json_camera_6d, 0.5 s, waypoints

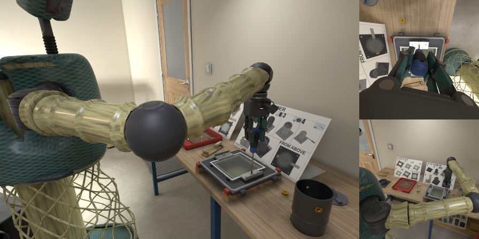R 288 63 778, 5 94 33, -98 11 -15, 31. Base. Camera 568, -6 -94 -33
{"arm": {"position": [0.288, 0.063, 0.778], "rotation": [0.177, 0.321, -0.930, -0.983, 0.110, -0.150], "gripper": 0.031}, "base": [0.000, 0.000, 0.000]}

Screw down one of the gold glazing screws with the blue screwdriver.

{"arm": {"position": [0.289, 0.067, 0.780], "rotation": [-0.315, 0.336, -0.888, -0.947, -0.056, 0.315], "gripper": 0.022}, "base": [0.000, 0.000, 0.000]}
